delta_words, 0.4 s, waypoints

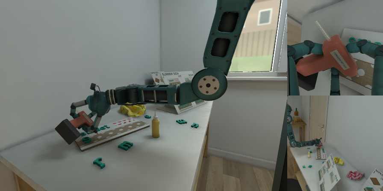R -257 199 524, -73 67 14, 66 64 39, 45, tips 0 -30 140, 28 16 142, -27 15 145. Base. Camera 287, -1 19 98, 100 3 0

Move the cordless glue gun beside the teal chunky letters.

R right 9 up 18 away 7 tipaway 2 ccw 1 close 12t500505497i497492498m500493499 B500500500
